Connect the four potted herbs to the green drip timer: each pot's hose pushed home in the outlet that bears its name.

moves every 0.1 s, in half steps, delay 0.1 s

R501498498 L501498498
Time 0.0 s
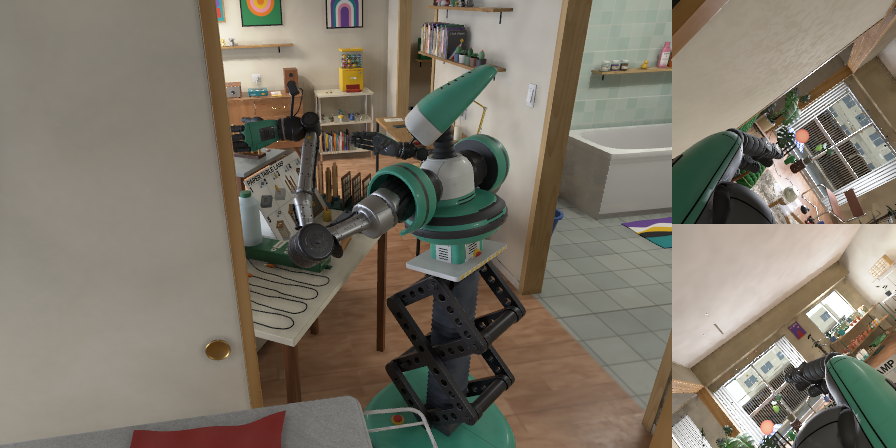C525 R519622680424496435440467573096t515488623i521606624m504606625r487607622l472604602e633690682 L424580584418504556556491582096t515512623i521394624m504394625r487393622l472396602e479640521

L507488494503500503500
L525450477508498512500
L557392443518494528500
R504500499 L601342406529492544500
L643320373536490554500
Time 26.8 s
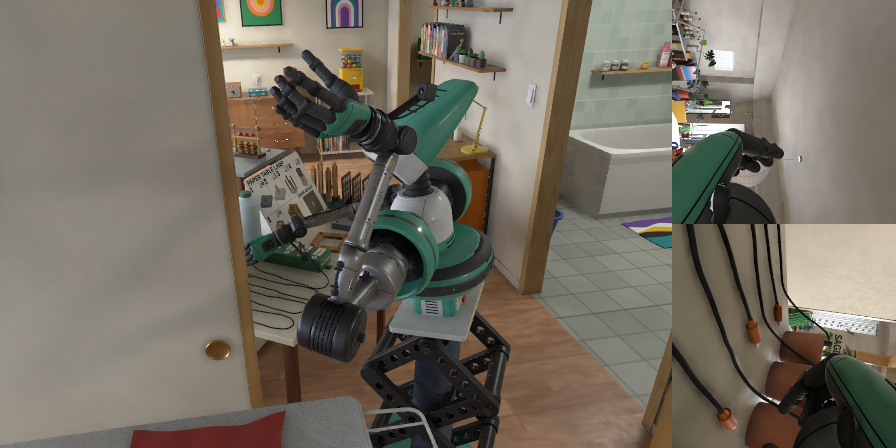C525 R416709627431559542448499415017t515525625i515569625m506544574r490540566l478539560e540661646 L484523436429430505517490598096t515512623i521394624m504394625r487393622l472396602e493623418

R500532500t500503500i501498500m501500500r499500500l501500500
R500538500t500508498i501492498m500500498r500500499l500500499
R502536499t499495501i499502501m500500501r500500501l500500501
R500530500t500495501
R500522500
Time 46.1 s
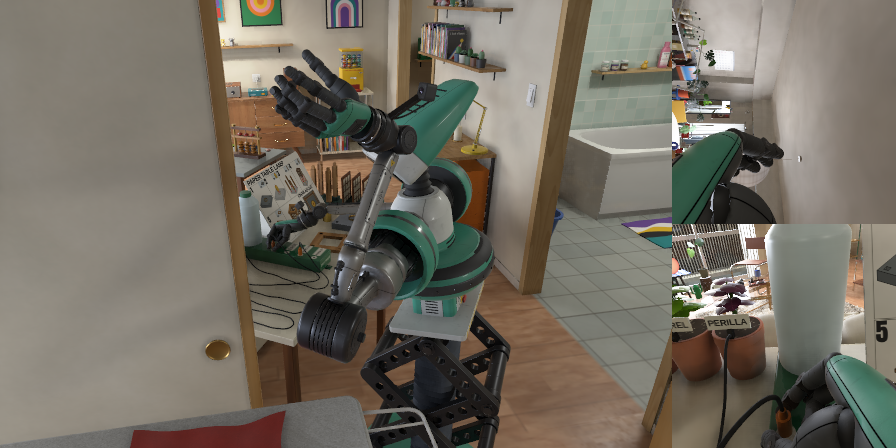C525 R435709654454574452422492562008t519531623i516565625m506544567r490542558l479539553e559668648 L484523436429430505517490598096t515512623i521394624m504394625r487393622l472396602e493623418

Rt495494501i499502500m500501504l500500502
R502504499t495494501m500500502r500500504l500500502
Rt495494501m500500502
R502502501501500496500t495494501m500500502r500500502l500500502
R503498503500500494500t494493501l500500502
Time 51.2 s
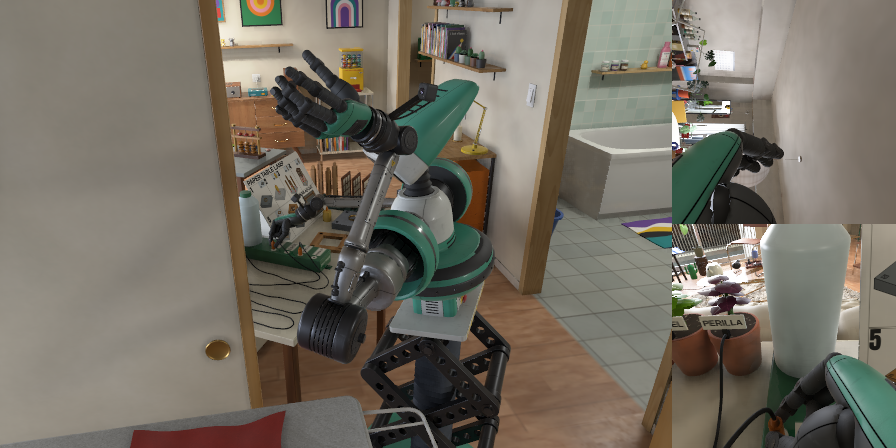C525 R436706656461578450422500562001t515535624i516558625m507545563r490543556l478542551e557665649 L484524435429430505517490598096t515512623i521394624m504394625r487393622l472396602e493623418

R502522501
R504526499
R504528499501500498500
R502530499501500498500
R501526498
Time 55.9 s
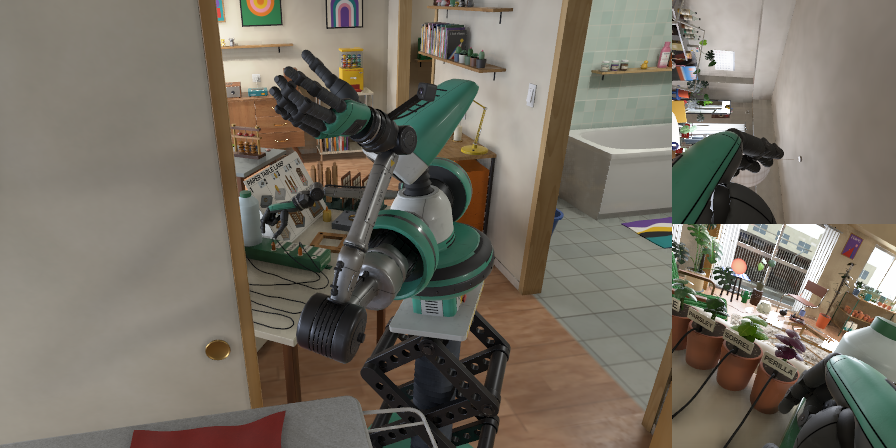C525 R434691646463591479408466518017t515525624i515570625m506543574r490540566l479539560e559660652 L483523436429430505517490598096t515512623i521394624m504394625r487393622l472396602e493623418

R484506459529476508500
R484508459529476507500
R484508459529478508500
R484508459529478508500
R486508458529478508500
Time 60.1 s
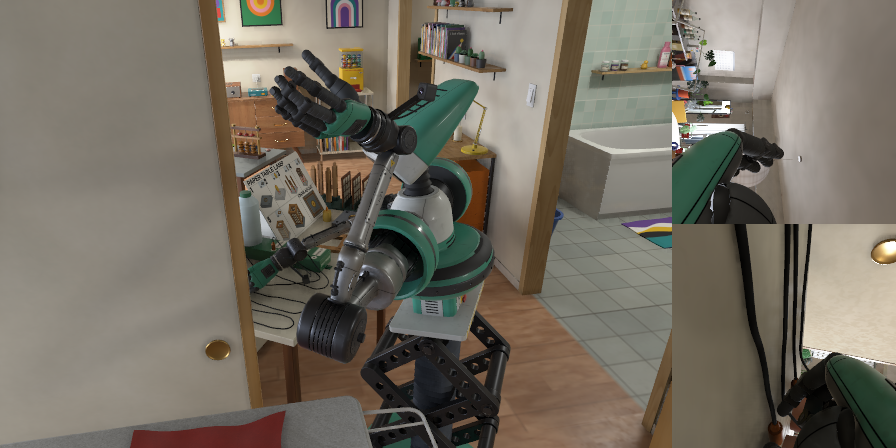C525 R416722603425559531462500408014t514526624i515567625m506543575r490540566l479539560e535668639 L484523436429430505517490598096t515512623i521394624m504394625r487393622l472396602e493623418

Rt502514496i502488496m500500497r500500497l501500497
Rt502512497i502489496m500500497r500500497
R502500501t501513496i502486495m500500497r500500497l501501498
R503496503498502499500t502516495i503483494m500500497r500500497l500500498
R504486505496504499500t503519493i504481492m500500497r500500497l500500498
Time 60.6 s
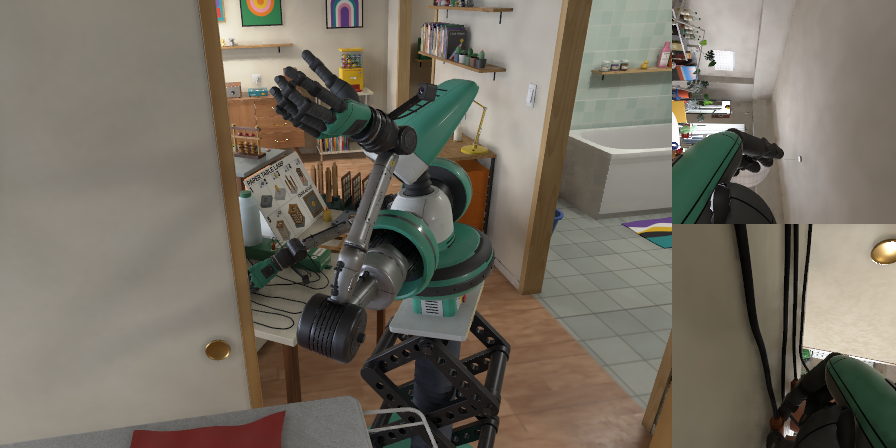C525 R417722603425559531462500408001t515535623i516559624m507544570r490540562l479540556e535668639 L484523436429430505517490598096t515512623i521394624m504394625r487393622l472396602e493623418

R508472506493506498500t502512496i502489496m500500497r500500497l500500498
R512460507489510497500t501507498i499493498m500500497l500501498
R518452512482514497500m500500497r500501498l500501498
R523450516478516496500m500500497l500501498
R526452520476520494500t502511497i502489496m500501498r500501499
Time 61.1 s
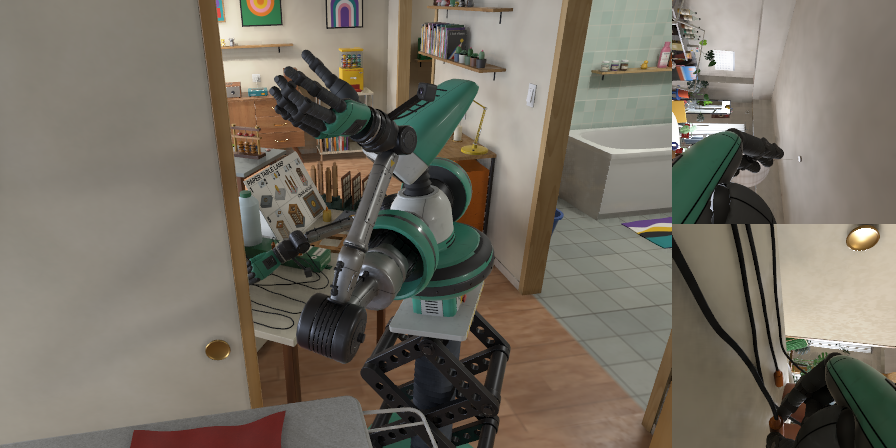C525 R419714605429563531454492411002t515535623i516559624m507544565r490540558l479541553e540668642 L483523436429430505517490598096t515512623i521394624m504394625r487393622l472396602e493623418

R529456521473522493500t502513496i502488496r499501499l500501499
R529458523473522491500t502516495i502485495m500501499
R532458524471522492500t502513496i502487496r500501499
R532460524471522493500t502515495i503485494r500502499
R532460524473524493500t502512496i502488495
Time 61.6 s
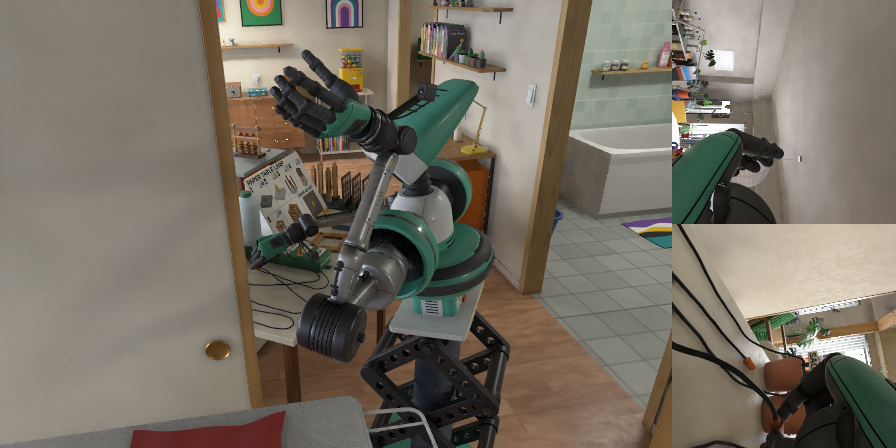C525 R428703611440575526437475427001t515535623i516559625m507545563r490542556l478542551e550668646 L483523436429430505517490598096t515512623i521394624m504394625r487393622l472396602e493623418

R532460524473524491500t502510497i502489496
R534460524471522492500t502512496i502488496
R534464524471522492500e531482516
R532466524471524492500t501512496
R532472526471524492500t501511497i501489496
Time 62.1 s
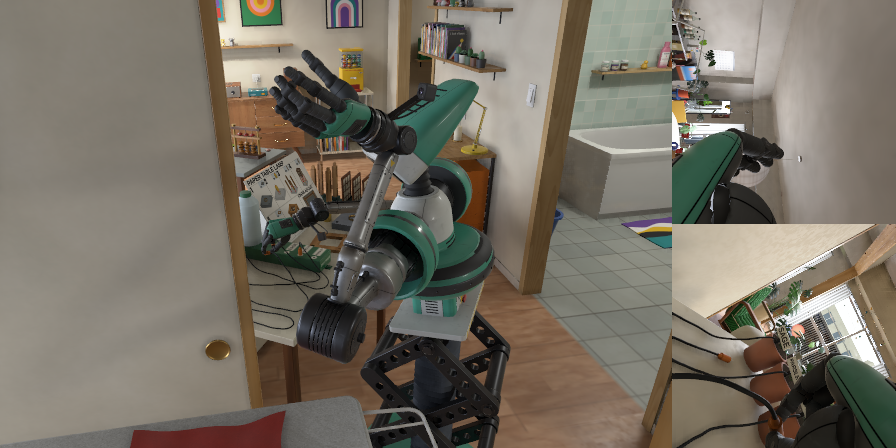C525 R437692617450585516421463451002t515535623i517559625m507545562r490543556l478542551e559665649 L483523436429430505517490598096t515512623i521394624m504394625r487393622l472396602e493623418

R534480526473522493500
R537490527473522493500
R537496527471522492500
R537498529471524492500
R537498529471524492500
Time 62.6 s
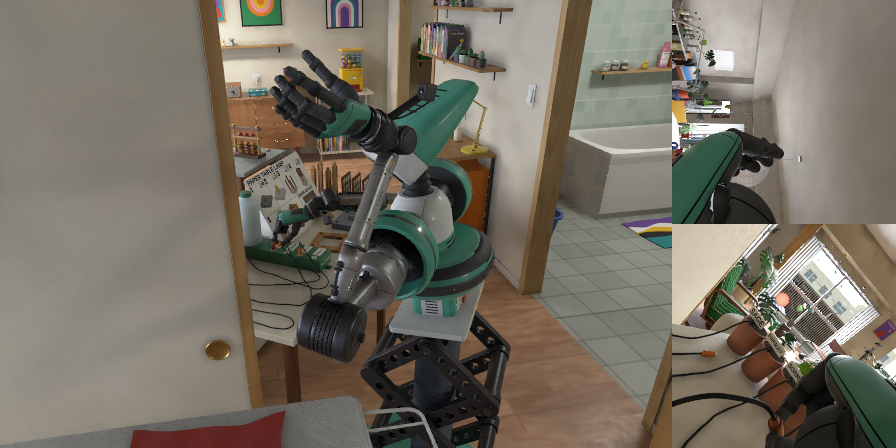C525 R447688624459591502411460480002t515535624i516558625m507545562r490543556l478542551e569661652 L484523436429430505517490598096t515512623i521394624m504394625r487393622l472396602e493623418

R537500527471522492500
R537500527473522493500
R537500527473522491500
R539500527471522492500
R537500529471524492500
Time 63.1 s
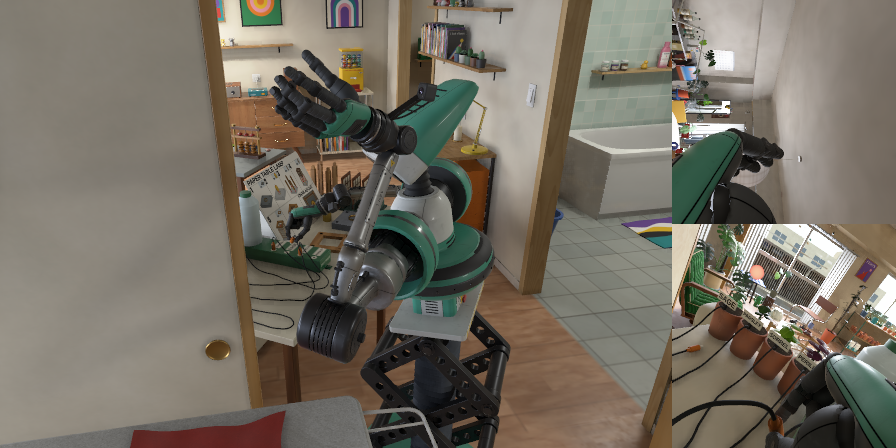C525 R457688630464592486407465511002t515535624i516558625m507545562r490543556l478542551e580654654 L484523436429430505517490598096t515512623i521394624m504394625r487393622l472396602e493623418

R537502529471524492500
R539500527471522492500
R539502527471522492500
R537506527473522493500
R534512526473522493500
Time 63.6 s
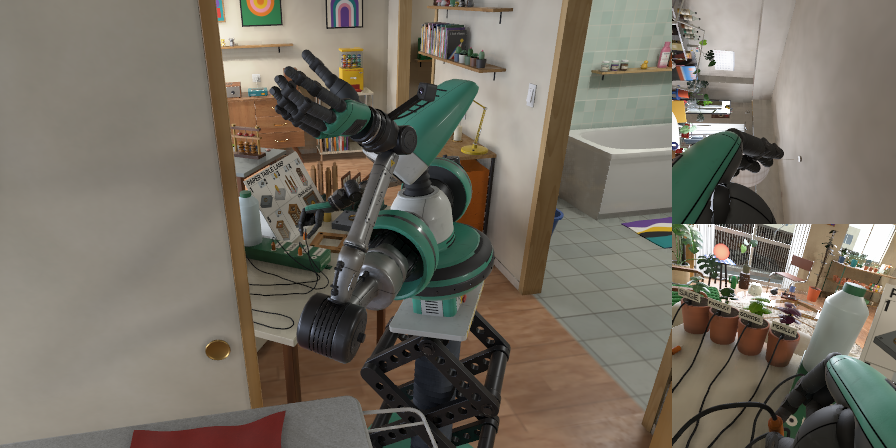C525 R468688637465588468410479539002t515535624i516558625m507545562r490543556l478542551e590637655 L484523436429430505517490598096t515512623i521394624m504394625r487393622l472396602e493623418

R531524523473520493500
R526536520475520492500
R521544515479516493500
R515546510484512494500
R508536506489510497500
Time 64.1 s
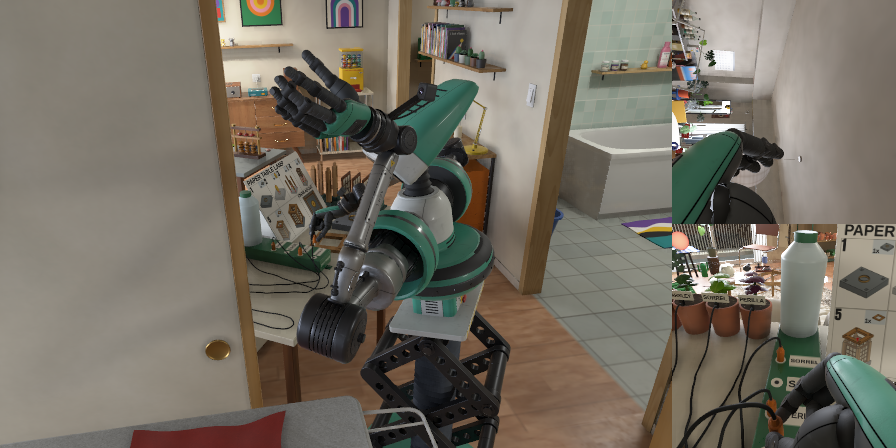C525 R476695643463581455419496558002t515535624i516558625m507545562r490543556l478542551e592626655 L484523436429430505517490598096t515512623i521394624m504394625r487393622l472396602e493623418

R505522503493506498500
R502510501
hold
hold
hold
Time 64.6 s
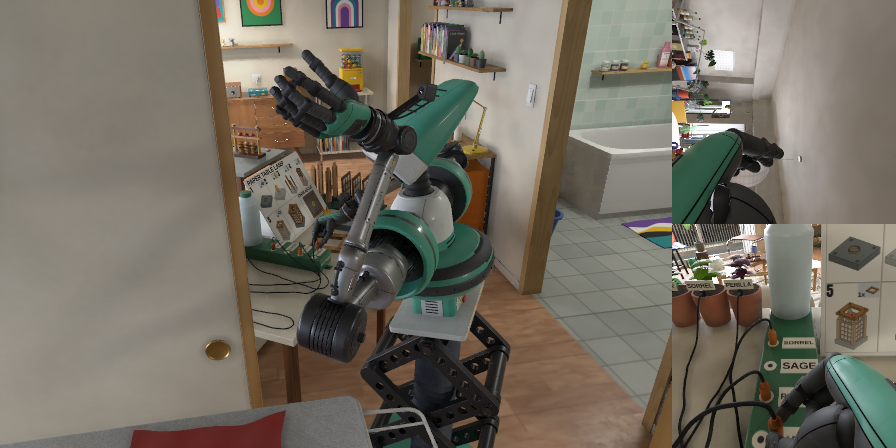C525 R477701643463579452422501562002t515535624i516558625m507545562r490543556l478542551e591629655 L484523436429430505517490598096t515512623i521394624m504394625r487393622l472396602e493623418

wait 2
R498500499
R496500495
R493502490
R489504484501500502500
R487504485
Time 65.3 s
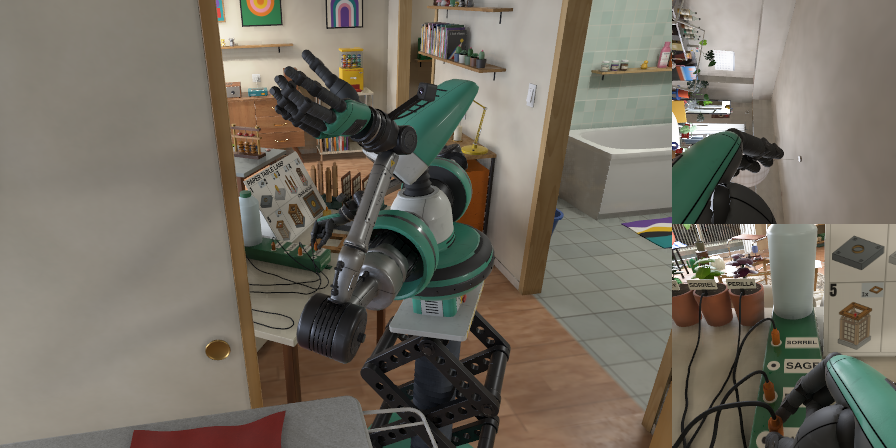C525 R476702642462579452422501562002t515535624i516558625m507545562r490543556l478542551e591631655 L484523436429430505517490598096t515512623i521394624m504394625r487393622l472396602e493623418

R490506486
R493506491
R496506495
R498504499499500502500
R500504500
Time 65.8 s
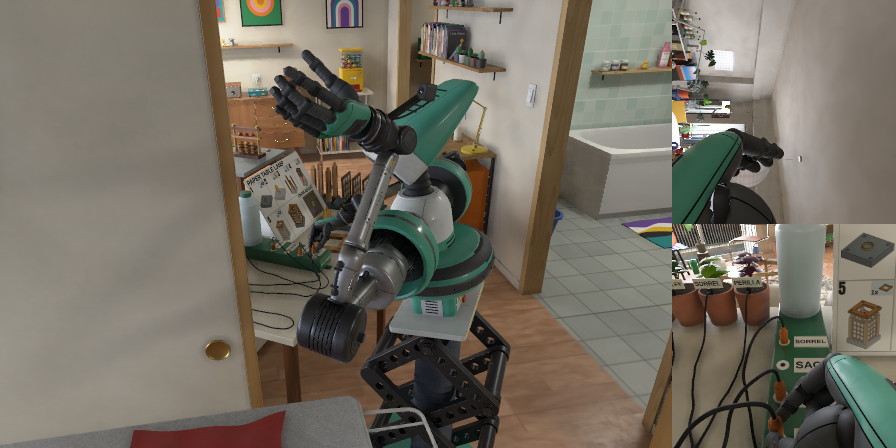C525 R474703639462579452422500562002t515535624i516558625m507545562r490543556l478542551e591636655 L484523436429430505517490598096t515512623i521394624m504394625r487393622l472396602e493623418

R500504500500500500500
R500504500
R501504502
R500504500
R500504500
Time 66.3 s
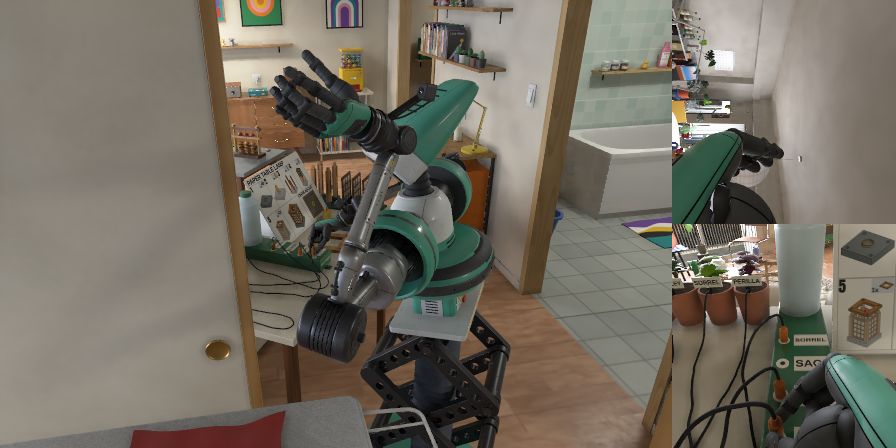C525 R474705639461578451422500562002t515535624i516558625m507545562r490543556l478542551e591637655 L484523436429430505517490598096t515512623i521394624m504394625r487393622l472396602e493623418

R500504500
R500506500
R500508500
R500508500t500515494i502487495
R502510499t500518493i503484494
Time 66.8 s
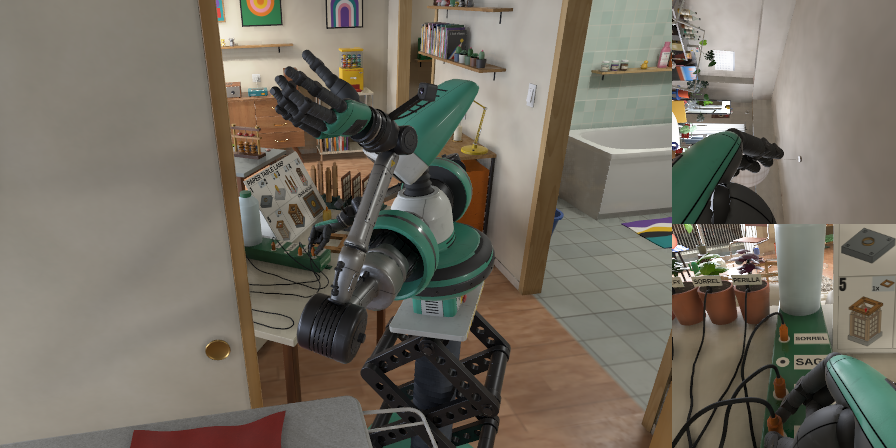C525 R474705639461578451422500562002t516535624i516558624m507545562r490543556l478542551e591638655 L484523436429430505517490598096t515512623i521394624m504394625r487393622l472396602e493623418

R502510499t500520492i503481492
R500512500t500522490i504478490
R500510500t501525489i505476488
Rt501526488i505474487
Ri505475488
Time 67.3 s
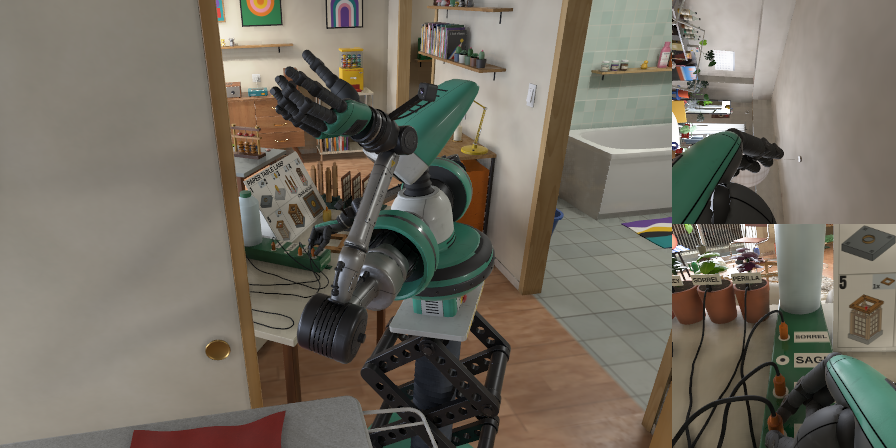C525 R474706639461578451422499562001t516536623i516558624m507545562r490543556l478542551e591639655 L484523436429430505517490598096t515512623i521394624m504394625r487393622l472396602e493623418

hold
hold
R502508501501502504500
R504512501501502510500
R504514501501500510500
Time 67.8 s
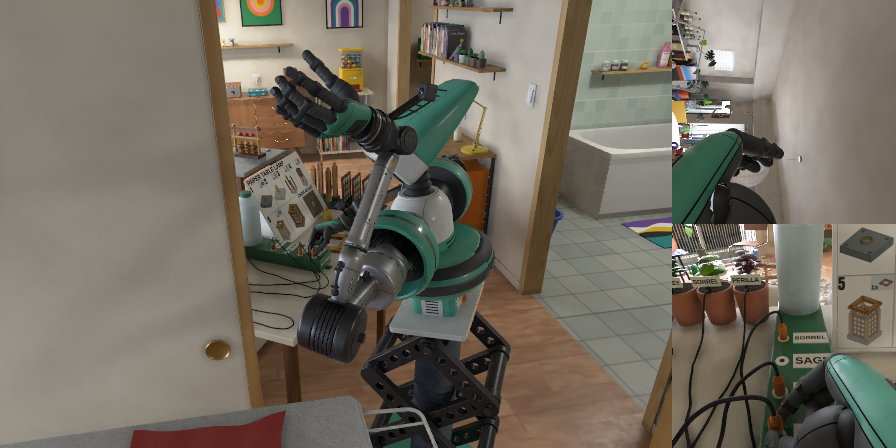C525 R474706639459577452422497562000t516536623i516558624m507545562r490543556l478542551e591639655 L484524435429430505517490598096t515512623i521394624m504394625r487393622l472396602e493623418

R504516501500500508500
R502518499501500504500
R502520499
R502522501502500499500
R502526501
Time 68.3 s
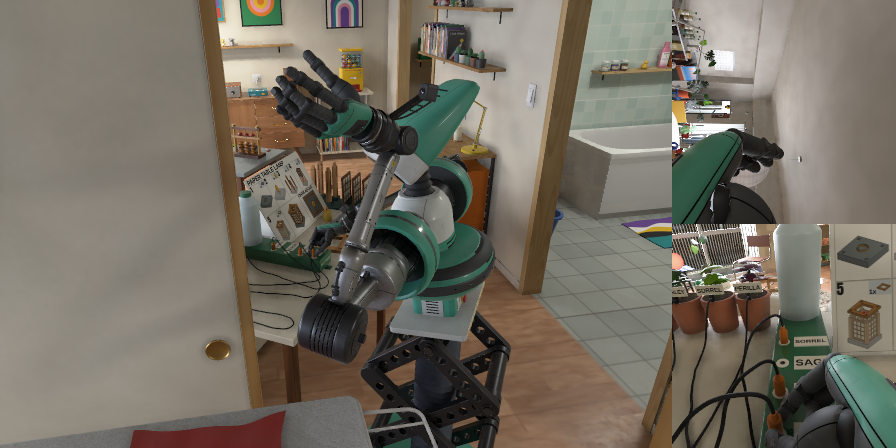C525 R474707639454575452422492562000t517536623i516558624m507545562r490543556l478542551e592639654 L484524435429430505517490598096t515512623i521394624m504394625r487393622l472396602e493623418

R502524499500502500500
R502522501t501526489
hold
hold
hold
R502512499
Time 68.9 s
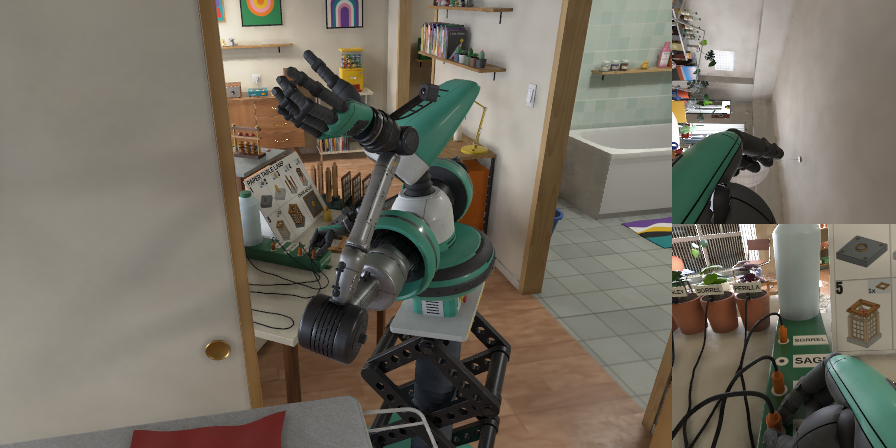C525 R474709639453575453422490562000t519536623i516558624m507545562r490543556l478542551e592641654 L484524435429430505517490598096t515512623i521394624m504394625r487393622l472396602e493623418

R502502499
R500498500
R500494500
R502494499
hold
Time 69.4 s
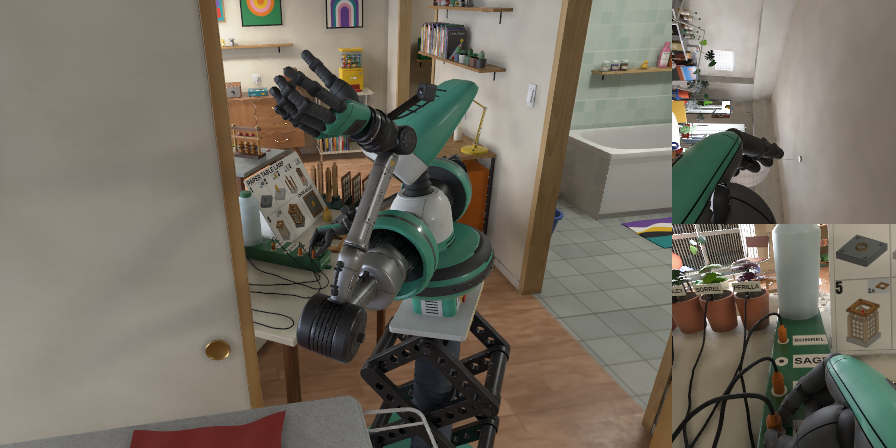C525 R474708639454575453422492562000t517536623i516558624m507545562r490543556l478542551e592639654 L483523436429430505517490598096t515512623i521394624m504394625r487393622l472396602e493623418

hold
R500500500
R500502500t502519492i504480491
Rt500507498i501493498
R500502500t499500500i499500500
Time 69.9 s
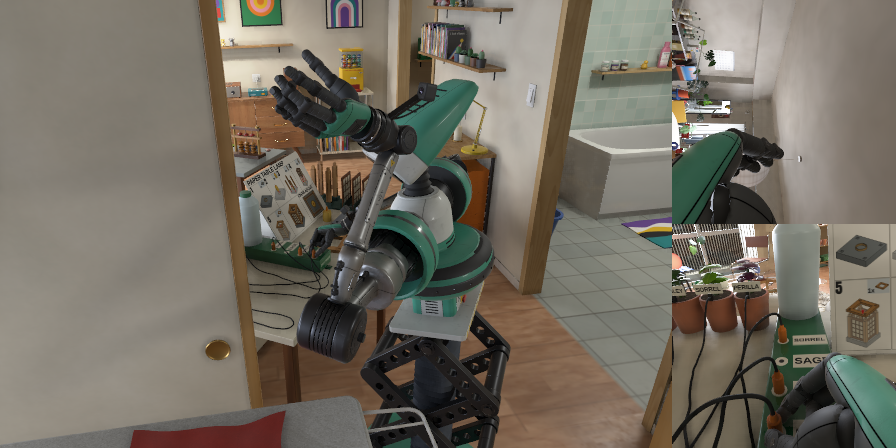C525 R475708639454575453422492562000t518536623i517559625m507545562r490543556l478542551e592639654 L484523436429430505517490598096t515512623i521394624m504394625r487393622l472396602e493623418

Rt499499500i499501500
Rt499499500i499502500
Rt500498500i499502500
Rt499493500i498506500m500500502r500499501l500499501
Rt498491500i499507500r500499502l500500503
Rm500499507r500498506l501498505
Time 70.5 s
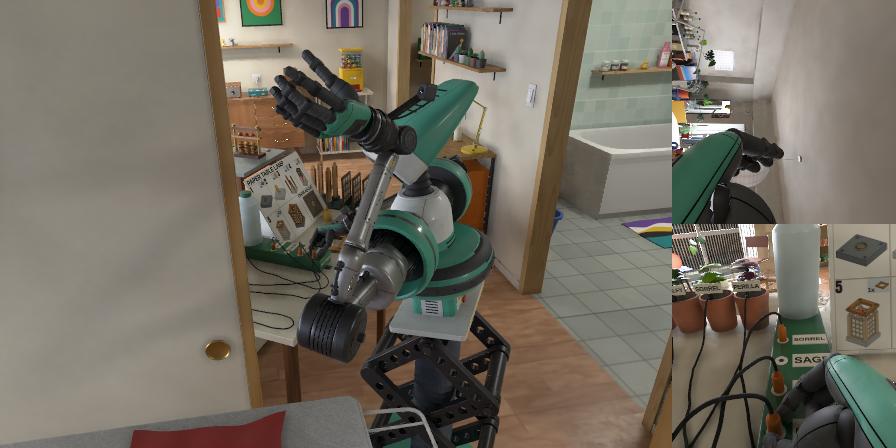C525 R474708639454575453422492562007t517532624i515563625m507545563r490543556l478542551e592640654 L484523436429430505517490598096t515512623i521394624m504394625r487393622l472396602e493623418

Rt499496501i500503500m500499504r500499504l500499503
Rt499497501m500499507r500499506l501498504
Rt498497501m499500505r500499505l501499504
Rm499500505r500499503l501499503e492494502
Rt498497500r500500502
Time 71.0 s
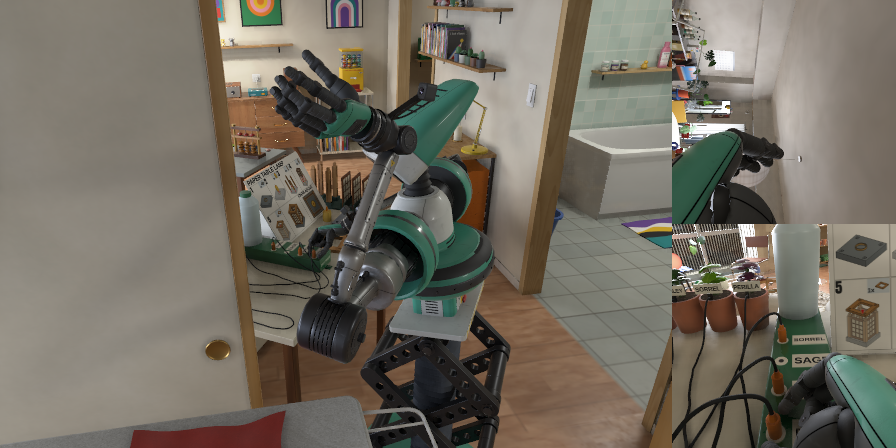C525 R474708639454575453422492562016t516526624i515569625m506543572r490540564l479539558e592639654 L484523436429430505517490598096t515512623i521394624m504394625r487393622l472396602e493623418

R501498502t498496500l500500501
R505494505t498497500
R507484510502498501500
R508472512504496501500t500501500
R502466508509494502500
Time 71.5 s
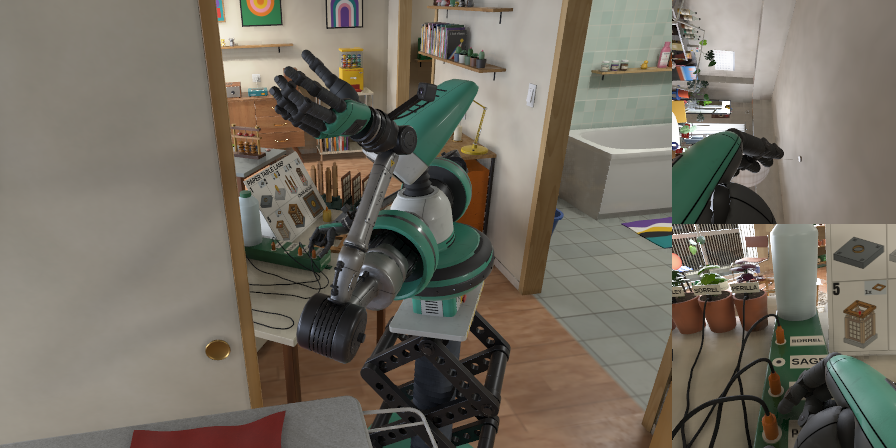C525 R475707640454575453422491562019t514523624i515569625m506543574r490540566l479539560e592635655 L484523436429430505517490598096t515512623i521394624m504394625r487393622l472396602e493623418

R494464500516490504500
R483466490520486505500
R474470482522484504500
R471474479524482506500
R469472477527480507500
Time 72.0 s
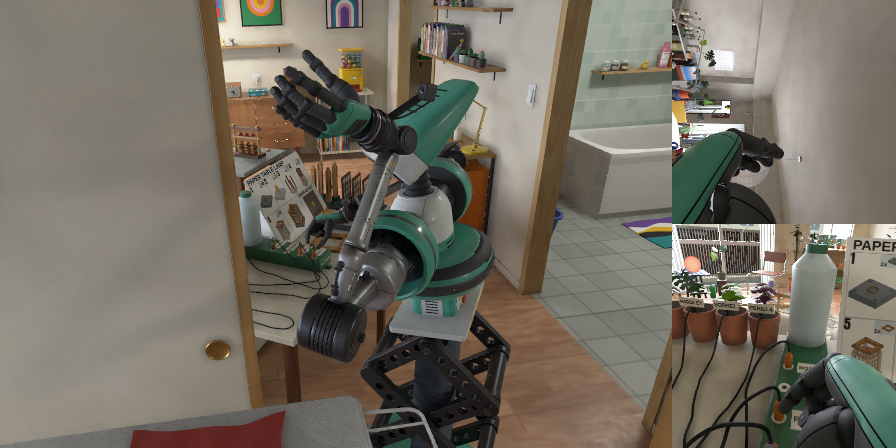C525 R472698640456580460417480551018t515524624i515569625m506543574r490540566l479539560e591630655 L484523436429430505517490598096t515512623i521394624m504394625r487393622l472396602e493623418

R465470472529478507500
R462472467531476506500
R458478468531476508500t501501500
R455486467531478508500
R452494463531480508500
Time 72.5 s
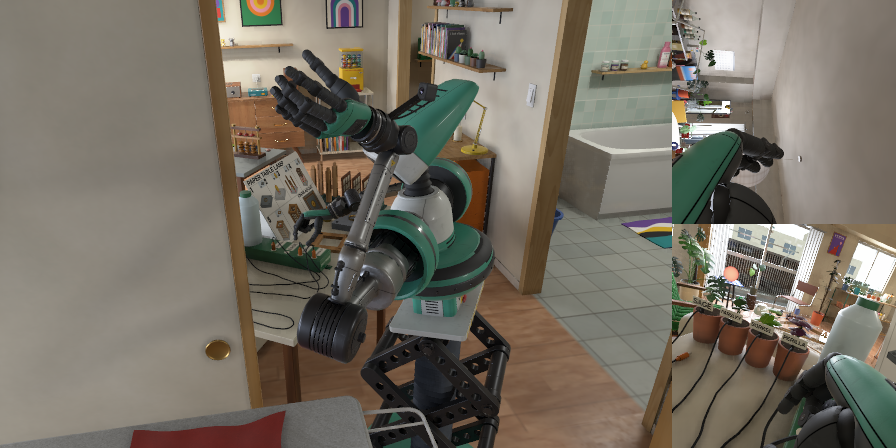C525 R463691633458587474410464526018t515524624i515569625m506543574r490540566l479539560e588648654 L484523436429430505517490598096t515512623i521394624m504394625r487393622l472396602e493623418

R450500462531478508500
R448504461531478506500
R447506459529478507500
R447506459529478508500
R448506461531480508500
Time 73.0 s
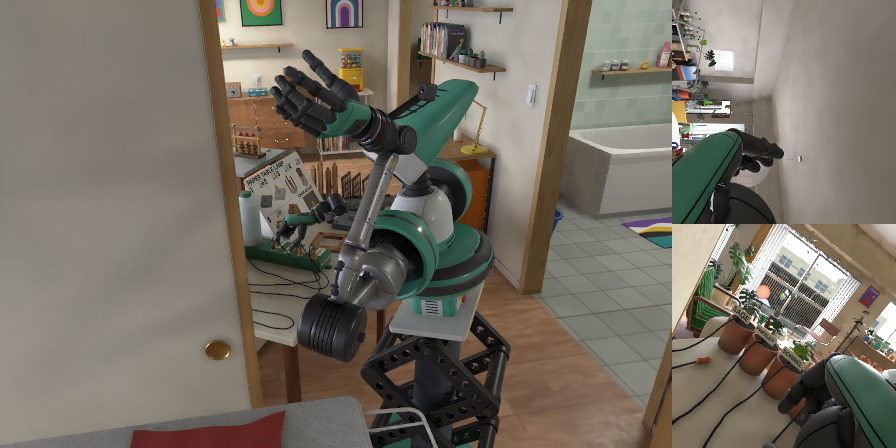C525 R449692623456589490410456495017t515524624i515569625m506543574r490540566l479539560e573663651 L484523436429430505517490598096t515512623i521394624m504394625r487393622l472396602e493623418

R448506461531480508500
R447508459529478508500
R447508459529478507500
R448508461529478507500
R450506460529478508500
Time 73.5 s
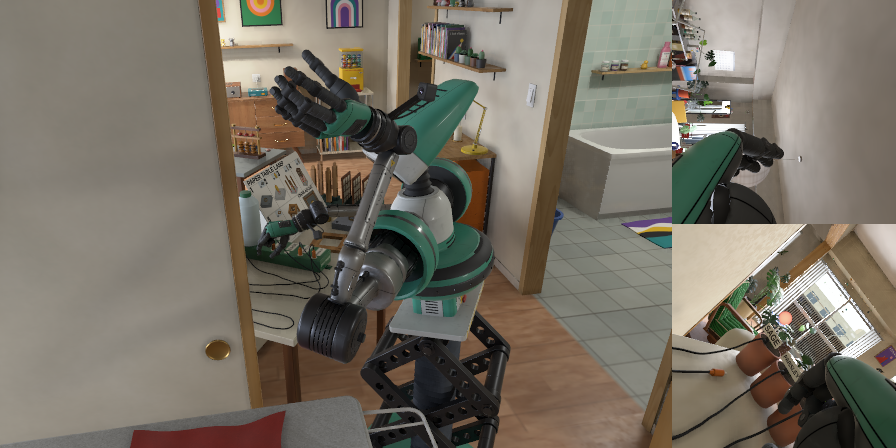C525 R434694612451587506418456465017t515524624i515569625m506543574r490540566l479539560e556669646 L484523436429430505517490598096t515512623i521394624m504394625r487393622l472396602e493623418

R450506460529478508500
R450508460529480508500
R448508461529480508500
R450510460529478507500
R452512461531478506500
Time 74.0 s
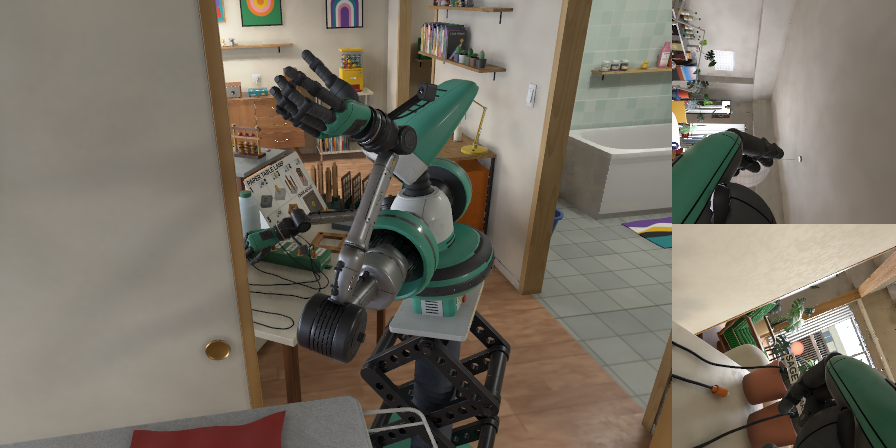C525 R419696602442579519430465437017t515524624i515569625m506543574r490540566l479539560e540669641 L484523436429430505517490598096t515512623i521394624m504394625r487393622l472396602e493623418

R455518467531478508500
R460526469529478508500
R465530472529478507500
R468532474529478507500
R468532476527480507500
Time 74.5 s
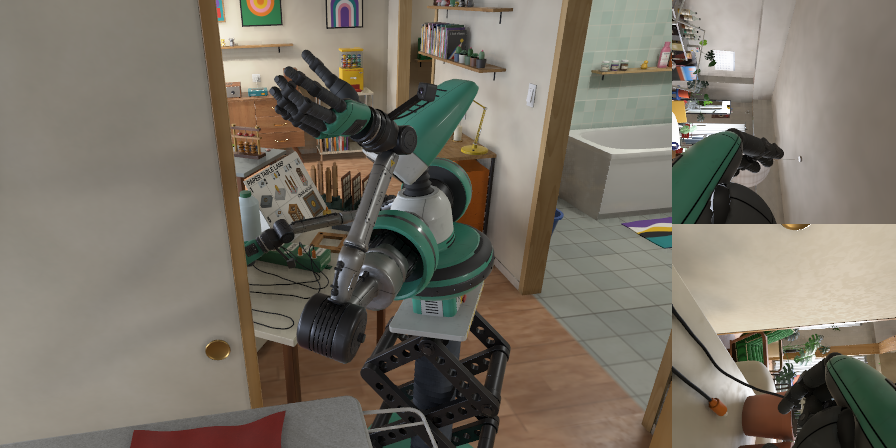C525 R407702593433569528448482417017t515524624i515569625m506543574r490540566l479539560e527666635 L484523436429430505517490598096t515512623i521394624m504394625r487393622l472396602e493623418

R473530478524482506500
R479524483520484505500
R487516489514490505500
R494508493507494502500
R499504498
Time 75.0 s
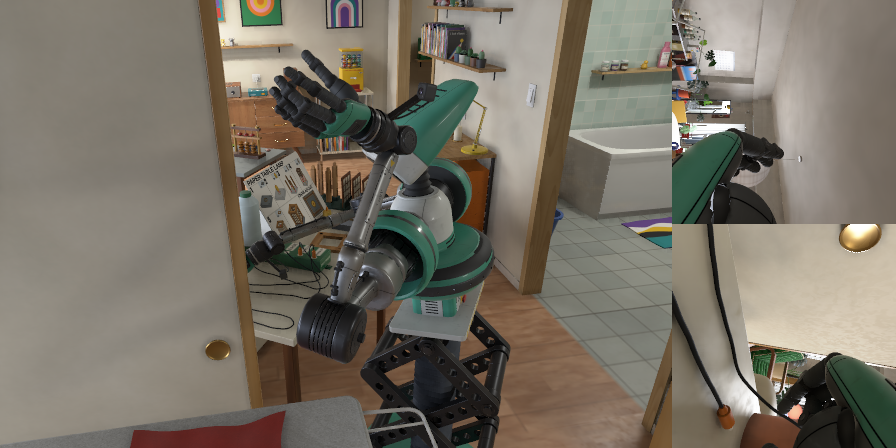C525 R400708588425559530462498408017t515524624i515569625m506543574r490540566l479539560e519662630 L483524436429430505517490598096t515512623i521394624m504394625r487393622l472396602e493623418

R499500498
hold
hold
R500510500
R500520500t500508499i501493499m500500499r500500499l500500499
R500532500t500502500i500499500m500500501r500499500l501500500
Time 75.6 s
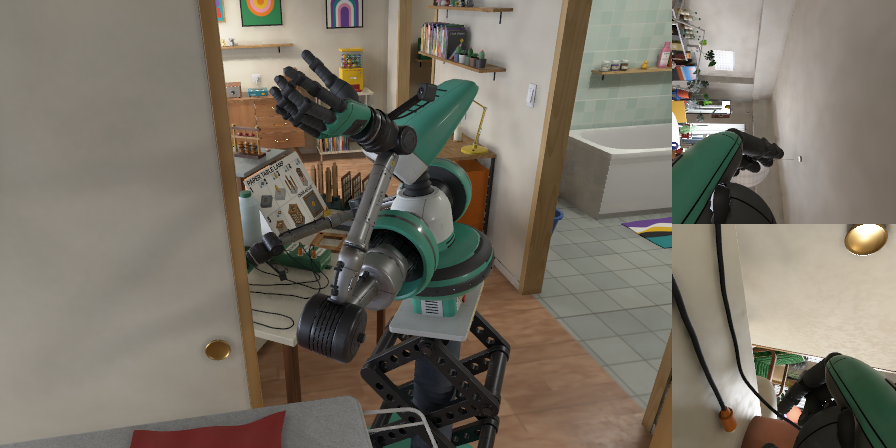C525 R399710588425559530463499407017t515524624i515569625m506543574r490540566l479539560e518662629 L484523436429430505517490598096t515512623i521394624m504394625r487393622l472396602e493623418

R500538500t500507498i500493498m500501500r500500499l500500499
R500536500t499498501i499501501m500500501r500500501l500500501
R500530500
R500522500t500496501
R502516501
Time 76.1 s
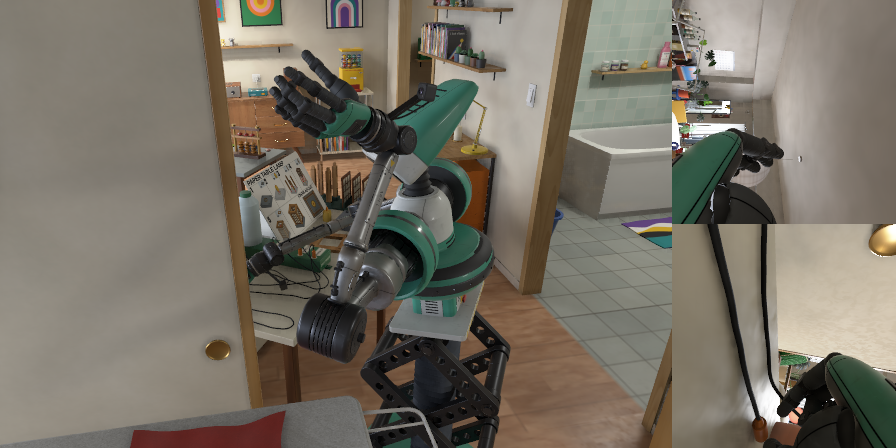C525 R399719588425559530463499407012t515528624i515567626m506543574r490540566l479539560e518665626 L483523436429430505517490598096t515512623i521394624m504394625r487393622l472396602e493623418

R502512499l500500499
R500510500
hold
hold
Rt500503500i500497499
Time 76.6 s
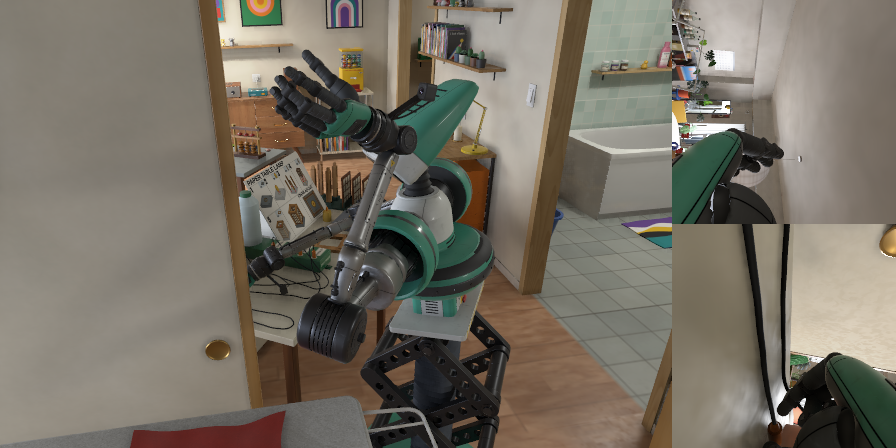C525 R399722588425559530463499407014t515526624i515567626m506543574r490540567l478539559e517666625 L484523436429430505517490598096t515512623i521394624m504394625r487393622l472396602e493623418

R500502500t501505499i501493498m500500499r500500499
Rt502512497i502486496m500500497r500500497l501501498
Rt503520493i503480493m500500497
Rt503519493i503483493m500500497r500500497l501501497
Rt501508498i501493498m500500497r500500497
Rt501507498m500500497r500500497l500500498
